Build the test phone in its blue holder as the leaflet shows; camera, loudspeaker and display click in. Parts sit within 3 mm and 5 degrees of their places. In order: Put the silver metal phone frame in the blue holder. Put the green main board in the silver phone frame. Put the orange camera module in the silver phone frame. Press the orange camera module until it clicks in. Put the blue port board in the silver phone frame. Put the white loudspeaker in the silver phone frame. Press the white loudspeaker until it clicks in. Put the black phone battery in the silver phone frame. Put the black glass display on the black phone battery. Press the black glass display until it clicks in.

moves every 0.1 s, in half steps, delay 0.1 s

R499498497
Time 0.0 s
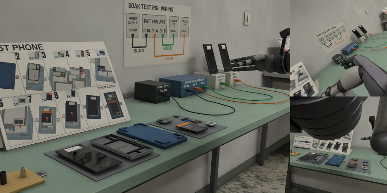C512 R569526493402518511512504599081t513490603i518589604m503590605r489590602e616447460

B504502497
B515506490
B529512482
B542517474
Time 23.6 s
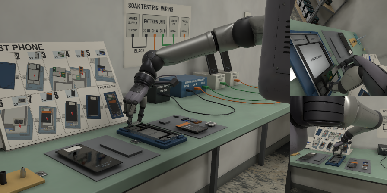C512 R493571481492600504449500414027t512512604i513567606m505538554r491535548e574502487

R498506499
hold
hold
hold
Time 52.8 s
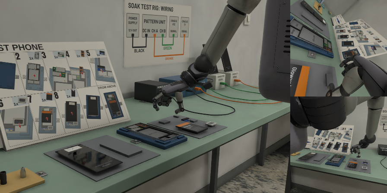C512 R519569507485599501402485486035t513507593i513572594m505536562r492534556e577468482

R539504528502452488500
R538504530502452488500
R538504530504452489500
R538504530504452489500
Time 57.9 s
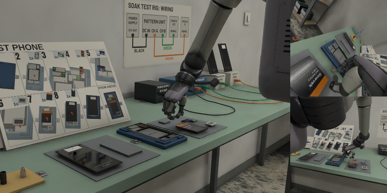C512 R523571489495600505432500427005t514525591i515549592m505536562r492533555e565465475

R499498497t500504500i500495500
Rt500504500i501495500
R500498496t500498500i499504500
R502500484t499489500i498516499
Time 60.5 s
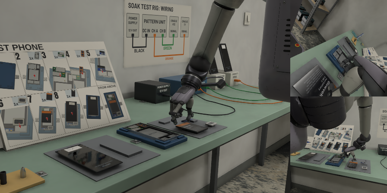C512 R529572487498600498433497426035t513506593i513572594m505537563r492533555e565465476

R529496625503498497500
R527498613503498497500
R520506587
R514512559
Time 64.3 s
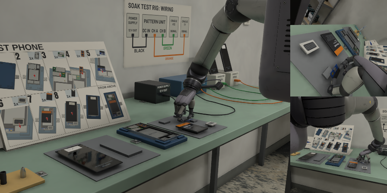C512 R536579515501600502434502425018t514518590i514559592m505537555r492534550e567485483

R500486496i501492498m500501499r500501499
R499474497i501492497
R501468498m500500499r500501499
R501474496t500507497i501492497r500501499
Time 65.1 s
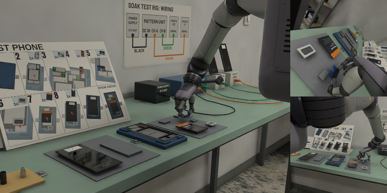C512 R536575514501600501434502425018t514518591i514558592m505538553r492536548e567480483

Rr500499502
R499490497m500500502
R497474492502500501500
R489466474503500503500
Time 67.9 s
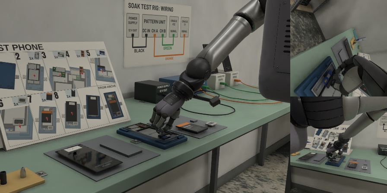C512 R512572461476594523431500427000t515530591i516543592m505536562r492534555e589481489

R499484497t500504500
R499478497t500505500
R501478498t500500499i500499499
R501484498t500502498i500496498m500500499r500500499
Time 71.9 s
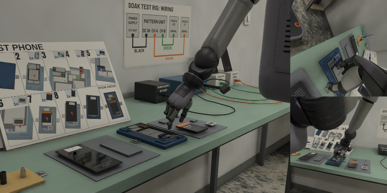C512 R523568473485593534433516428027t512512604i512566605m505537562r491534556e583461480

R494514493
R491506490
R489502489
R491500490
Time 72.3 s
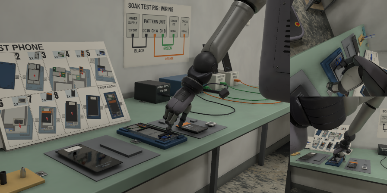C512 R522571472485593534433516428027t512512604i512566605m505537562r491534556e586467484

R489498489
R491498490
R490498487
R492500488
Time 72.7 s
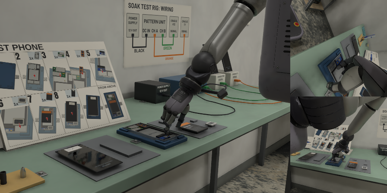C512 R521571471485593534433516428027t512512604i512566605m505537562r491534556e586469485

R492500488
hold
R496498494
R497490497
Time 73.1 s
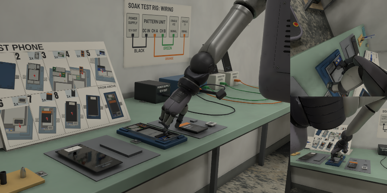C512 R520572469485593534433516428026t512512604i512565605m505537562r491534556e587470486

R496482499i500502500
R486480499
R474484496
R465490495
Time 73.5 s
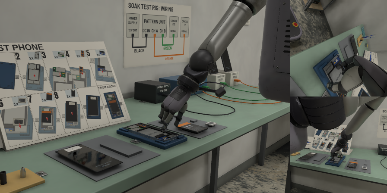C512 R519570469485593534433516428027t512512604i512566605m505537562r491534556e585467484

R464496493
R474498494
hold
hold
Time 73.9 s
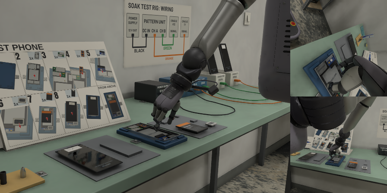C512 R513569468486593534433516428027t512512604i512567605m505537562r491534556e578464481

hold
hold
R501508498
R503518499
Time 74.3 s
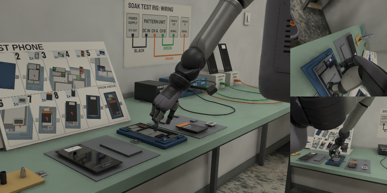C512 R513569468485593534433516428027t512512604i512567605m505537562r491534556e577464480

R508518497
R508512495
R507504492
R508500490
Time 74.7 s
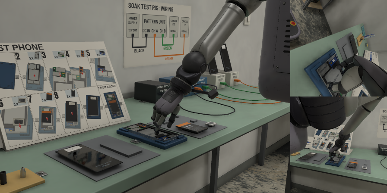C512 R514571468486593534433516428027t512512604i512567605m505537562r491534556e581470484

R508498490
R508500490
R508500490
R508498490
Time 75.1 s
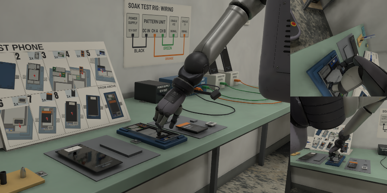C512 R515571467485593534433516428027t512512604i512567605m505537562r491534556e584472486

R505498491
R502496494t500499500
R498486495
R497476492t500497500i500503500
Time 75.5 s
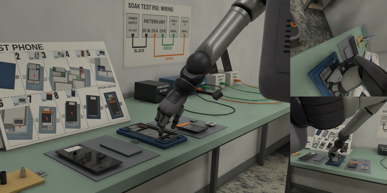C512 R516571466485593534433516428027t512512604i512567605m505537562r491534556e586473487

R495472481t500497500
R496476473
R497484475
R497492486
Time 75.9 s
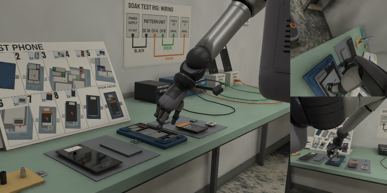C512 R516567463485593534433516428031t512509604i512569605m505537562r491534556e586470486

hold
hold
hold
R512500507501500503500
R526500521500498504500
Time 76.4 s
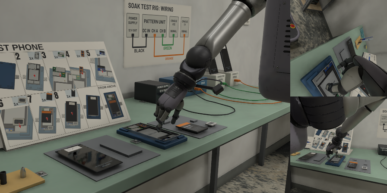C512 R515567462485593534433516428032t512509604i512570605m505537562r491534556e586471486

R549500540499498508500
R566500556498498510500
R582500566498498512500
R591500574499500513500
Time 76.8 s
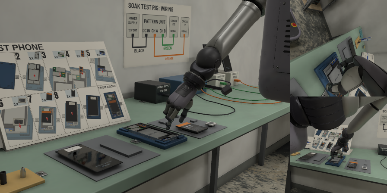C512 R522567468482592533433513427032t512509604i512570605m505537562r491534556e593469486

R595498582499500514500e528446472
R597500583499500514500
R598500583499498514500
R599502582499498513500
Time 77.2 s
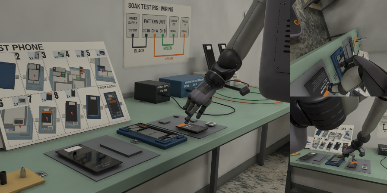C512 R539567483472591532432505426032t512509604i512570605m505537562r491534556e599460482

R592502577499498513500
R582504566498498510500
R560508549499500508500
R541512533e520518508
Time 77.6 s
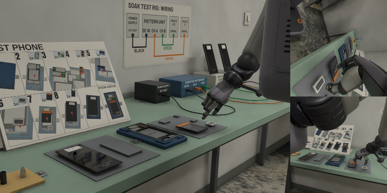C512 R552567494466589531433500426032t512509604i512570605m505537562r491534556e603459481

R521512517
hold
R502502501
hold
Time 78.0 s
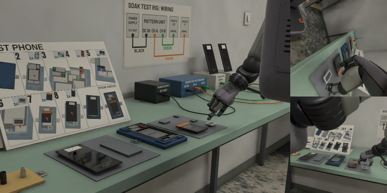C512 R557569499464588531433498426032t512509604i512570605m505537562r491534556e606462482

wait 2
R498512499t500505500i500496500
R497526501
R497534501t500504500
R499534502t500503500i500497500
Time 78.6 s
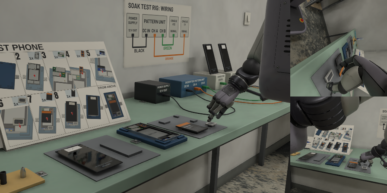C512 R557571499464588531433499426027t512512604i512567605m505537562r491534556e606463483

R500522500t501507500i501493500m500500498r500500498
Rt500502500i500498500m500499500r500500499
R499502497t500499500i500501500m500500501r500500501
Rt500502500i500497500m500500501r500500501
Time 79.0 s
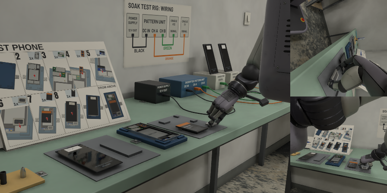C512 R557576499464588531433499426020t513517604i513562605m505536562r491534554e606467485

Rt500504500
hold
Rt500504500i500496500
Ri500497500
Rt501507499i501493499m500500498r500500498
Rt500511497i501489497m500500497
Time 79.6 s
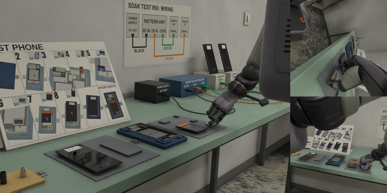C512 R557576499464588531433499426017t513518605i513560605m505536562r491534555e606467485

Rr500500497
Rt500512497i501488497m500500497
Rt501512498m500500497r500500498
Rr500500498
Rm500500497r500500498
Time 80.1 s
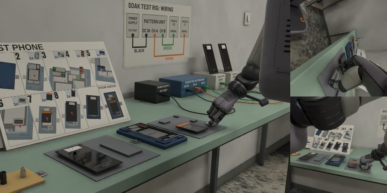C512 R557576499464588531433499426016t512519604i513559605m505536558r491534552e606467485

hold
R499490497m500500498r500500498
R499476497m500500498r500501498
R486464486499500497500
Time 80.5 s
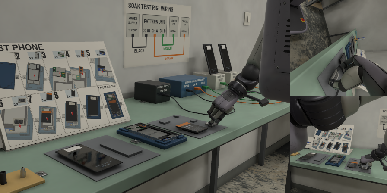C512 R557575499464588531433499426016t512519605i513559605m505537555r492534550e606467485

R467460468494500493500
R444466446491500490500m500501499r500501498e462462483
R423476427488500487500e448472486
R414488417485502483500e435480490
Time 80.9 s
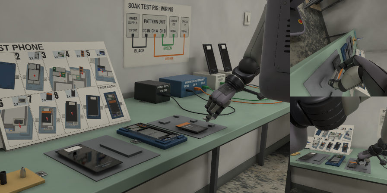C512 R553570495467590528433499426016t512519605i513559605m505537554r491535548e602461482

R410494411483502483500e423486489
R406496410483502483500e415490486
R405496407483500483500
R410496411484500485500
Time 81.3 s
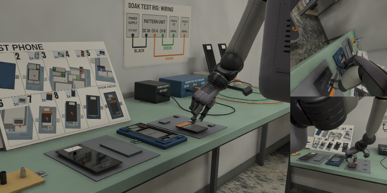C512 R539568481476595521432499427016t512519605i513559605m505537553r491536547e590458480

R418498419486500486500
R433504435489502489500
R454512454492502493500
R472514472495500496500
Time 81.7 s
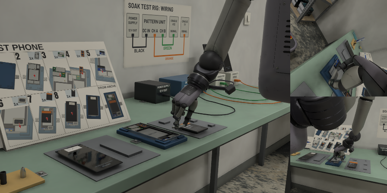C512 R525568467485598513432499427016t512519605i513559605m505537553r491536547e575458476

hold
hold
R499500497
hold
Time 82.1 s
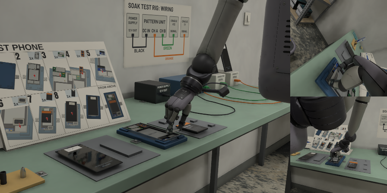C512 R522570464487598511431499427016t512519605i513559605m505537553r491536547e571459475

hold
hold
hold
R500500500
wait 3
R499502497
R499506497
R498508499499502497500
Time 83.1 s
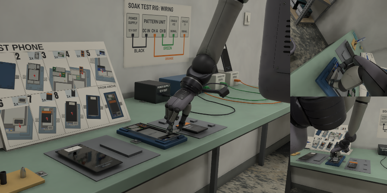C512 R522571464486598511432499427016t512519605i513559605m505537553r491536547e571460475

R498508499
R498506499
R498504499
R497500501
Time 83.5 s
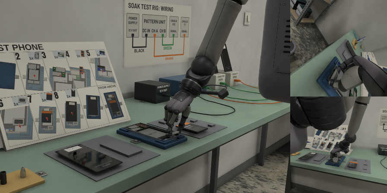C512 R522572464488599511431499428016t512519605i513559605m505537553r491536547e570461476

hold
hold
hold
Rt501509498i501492499
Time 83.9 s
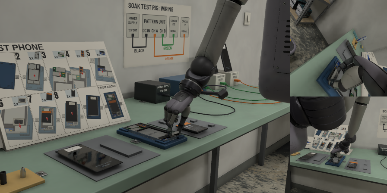C512 R521572465488599510431499428016t513519605i513559605m505537553r491536547e570461475

Rt500503500i500497500
Rt500499500i500501500
Rt500498500i500502500
Rt500497500i500503500
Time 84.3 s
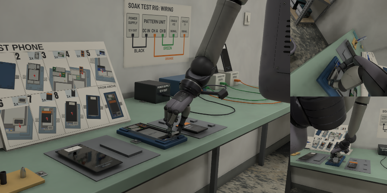C512 R521572465488599511431499428018t513518605i512560605m505537553r491536547e570461475

Rt500497500i500503500
Rt500497500
Ri500501500m500499504r500499504
Rt500497500i500503500m500499506r500498505
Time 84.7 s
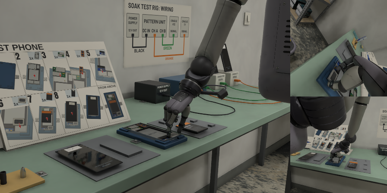C512 R521572465488599511431499428023t512515605i512563605m505537553r491536547e570461475

R499492497t500496500i500504500m500499506r500498506
R499484497t500497500m500500505r500499505
R501480498t500495500i500505500m500500504
R501480498r500500502e505484493
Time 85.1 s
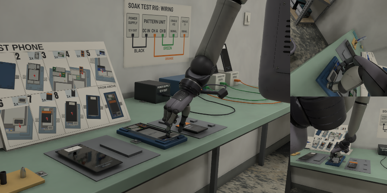C512 R521571465488599510431499428027t512512605i512567605m505536560r492533553e570460475

R501486498e506490496
hold
hold
hold
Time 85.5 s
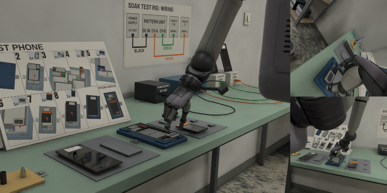C512 R521569465488599511431499428032t512508605i512570605m505536562r492533555e571458474

hold
R510500513
R520502527
R526508538
R527514536
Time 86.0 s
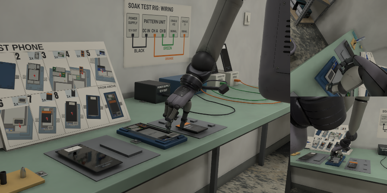C512 R523569467488599511431499428033t512508605i512570605m505536562r492533555e571458474

R520522527
R509524514
R503524503
R500522500
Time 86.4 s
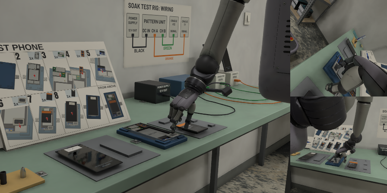C512 R526572472488599510431499428033t512508605i512570605m505536562r492533555e572460476

R500526500
R500530500
R499530502i502501501
R499526502
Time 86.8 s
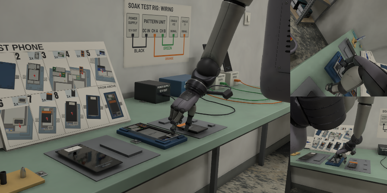C512 R526573471485598509431497428032t512508605i511570604m505536562r492533555e572462477

R499512502
R499496502i503502502
R497482501i504501502e496476483
R498472499
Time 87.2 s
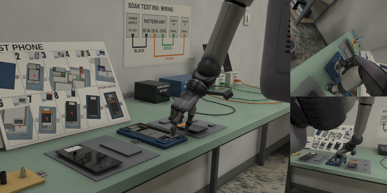C512 R526573472485599509431496428033t512508605i511571605m505536562r492533555e572462477

R499472497
Ri499499499
hold
Ri498500499
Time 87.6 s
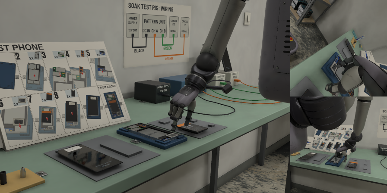C512 R526569472487599510431499428033t512508605i514571606m505536562r492533555e572458475

hold
hold
R506498511503500503500t500491500i500509500
R515496527506500507500t500488500i500512500
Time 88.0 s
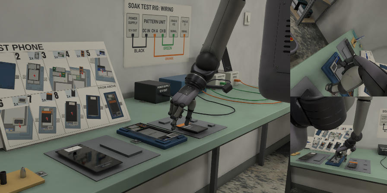C512 R526569472488599510431499428033t512508605i513571605m505536562r492533555e572458475

R528494550513500511500
R538492567517500517500
R541492576519500518500
R541494576519500518500e573512526
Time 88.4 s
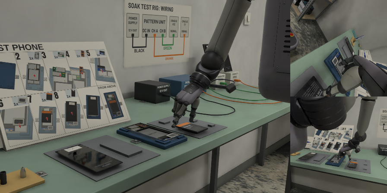C512 R530568479482597516431499428051t512496605i512583605m505536562r492533555e578458477

R534502561516500515500
R525508542511500511500
R514510520
hold
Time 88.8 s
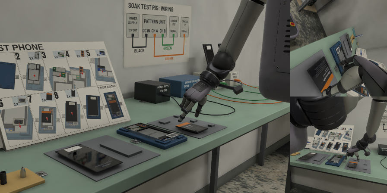C512 R535568490474594524431499428051t512496605i512583605m505536562r492533555e589460481

hold
hold
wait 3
R497498497
hold
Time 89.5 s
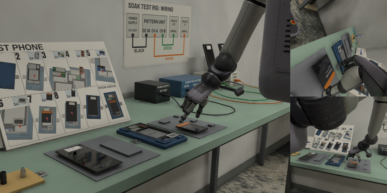C512 R536569492472593525431499428051t512496605i512583605m505536562r492533555e590461482

hold
hold
hold
R498512499500502500500t500504500i500495500
R497526501
